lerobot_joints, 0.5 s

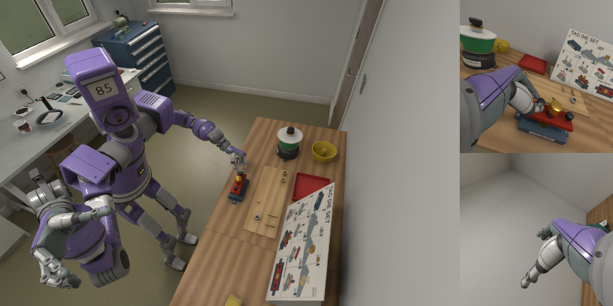R joints 82 42 23 131 22 -99 98, 410 -428 628, 97 20 16, 19 -98 8, 96, tips 15 -12 123, 21 106 124, 4 106 125, -13 107 122. L joints 11 49 -4 127 34 -43 80, 467 205 99, 35 -69 -63, -89 -45 0, 5, tips 15 -31 124, 16 -57 126, 6 -45 65, -10 -42 57. Torso joints 468. Base. Camera 728 -493 1009, -28 63 -72, 94 34 -7
{"right_j1.pos": 82.0, "right_j2.pos": 42.4, "right_j3.pos": 22.9, "right_j4.pos": 131.2, "right_j5.pos": 21.7, "right_j6.pos": -99.1, "right_j7.pos": 97.7, "right_grip.pos": 100, "right_thumb_x.pos": 15.0, "right_thumb_y.pos": -12.0, "right_thumb_z.pos": 123.1, "right_index_x.pos": 21.1, "right_index_y.pos": 105.6, "right_index_z.pos": 124.2, "right_middle_x.pos": 4.0, "right_middle_y.pos": 106.3, "right_middle_z.pos": 125.3, "right_ring_x.pos": -12.5, "right_ring_y.pos": 106.7, "right_ring_z.pos": 121.6, "left_j1.pos": 10.9, "left_j2.pos": 49.4, "left_j3.pos": -4.3, "left_j4.pos": 127.1, "left_j5.pos": 33.6, "left_j6.pos": -43.0, "left_j7.pos": 80.4, "left_grip.pos": 5, "left_thumb_x.pos": 14.9, "left_thumb_y.pos": -31.2, "left_thumb_z.pos": 124.4, "left_index_x.pos": 15.8, "left_index_y.pos": -57.4, "left_index_z.pos": 125.8, "left_middle_x.pos": 6.5, "left_middle_y.pos": -45.1, "left_middle_z.pos": 64.8, "left_ring_x.pos": -9.9, "left_ring_y.pos": -42.2, "left_ring_z.pos": 56.9, "t1.pos": 468.2, "forward.pos": 0.0, "left.pos": 0.0, "turn_left.pos": 0.0}

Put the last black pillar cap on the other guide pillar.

{"right_j1.pos": 81.9, "right_j2.pos": 42.5, "right_j3.pos": 22.9, "right_j4.pos": 131.2, "right_j5.pos": 21.7, "right_j6.pos": -99.0, "right_j7.pos": 97.7, "right_grip.pos": 100, "right_thumb_x.pos": 14.9, "right_thumb_y.pos": -12.0, "right_thumb_z.pos": 123.1, "right_index_x.pos": 21.1, "right_index_y.pos": 105.6, "right_index_z.pos": 124.3, "right_middle_x.pos": 3.9, "right_middle_y.pos": 106.3, "right_middle_z.pos": 125.3, "right_ring_x.pos": -12.6, "right_ring_y.pos": 106.7, "right_ring_z.pos": 121.6, "left_j1.pos": 10.5, "left_j2.pos": 50.4, "left_j3.pos": -3.9, "left_j4.pos": 125.8, "left_j5.pos": 35.1, "left_j6.pos": -41.3, "left_j7.pos": 79.6, "left_grip.pos": 0, "left_thumb_x.pos": 16.9, "left_thumb_y.pos": -37.7, "left_thumb_z.pos": 122.4, "left_index_x.pos": 16.8, "left_index_y.pos": -52.0, "left_index_z.pos": 123.8, "left_middle_x.pos": 6.5, "left_middle_y.pos": -44.1, "left_middle_z.pos": 65.3, "left_ring_x.pos": -9.9, "left_ring_y.pos": -42.2, "left_ring_z.pos": 57.9, "t1.pos": 468.2, "forward.pos": 0.0, "left.pos": 0.2, "turn_left.pos": 0.0}
